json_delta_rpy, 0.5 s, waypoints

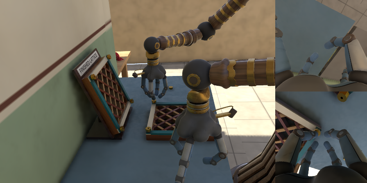R 665 -81 81, 0 0 -100, -20 -98 0, 34, tips 0 -27 179, 26 0 179, 0 27 179, -27 0 179. L 481 563 169, 0 0 -100, -91 41 0, 33, tips 0 26 163, 146 0 157, 0 -26 162, -146 0 158. Base. Camera 527 1216 713, 16 -89 -42, -99 -14 -9

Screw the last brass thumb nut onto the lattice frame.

{"right": {"position": {"x": -23.1, "y": -74.5, "z": 2.1}, "rotation": {"roll": 0.0, "pitch": 0.1, "yaw": 34.2}, "thumb": {"thumb_x": 0.0, "thumb_y": -0.1, "thumb_z": 0.0}, "index": {"index_x": 0.0, "index_y": 0.0, "index_z": 0.1}, "middle": {"middle_x": 0.0, "middle_y": -0.1, "middle_z": 0.0}, "ring": {"ring_x": 0.1, "ring_y": 0.0, "ring_z": 0.0}}, "left": {"position": {"x": -0.2, "y": -0.5, "z": 0.3}, "rotation": {"roll": 0.1, "pitch": 0.0, "yaw": 0.0}, "thumb": {"thumb_x": 0.0, "thumb_y": -0.6, "thumb_z": 0.3}, "index": {"index_x": -0.3, "index_y": 0.0, "index_z": -0.4}, "middle": {"middle_x": 0.0, "middle_y": 0.7, "middle_z": -0.1}, "ring": {"ring_x": 0.1, "ring_y": 0.0, "ring_z": 0.1}}, "base": {"forward": 0.0, "left": -0.1, "turn_left": 0.0}}
